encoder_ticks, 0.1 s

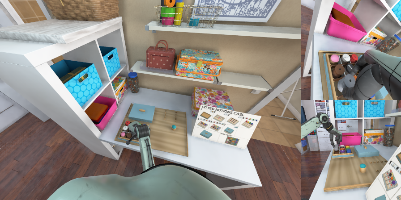R joints -46 -5 124 12 -84 -17, 338 349 105, 0 0 -100, 42 91 0, 20, tips 19 28 148, 20 81 150, 8 54 76, -13 52 67. Torso joints 656. Base. Head 33 46. Camera 98 44 878, 59 37 -72, 54 -84 0
1529,1993,3458,2182,1094,1850,20,19,28,148,20,81,150,8,54,76,-13,52,67,656,0,0,2048,2418,2570

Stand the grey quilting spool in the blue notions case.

1528,1984,3435,2183,1125,1844,5,21,38,146,21,71,148,8,53,77,-13,52,67,656,0,0,2048,2418,2570
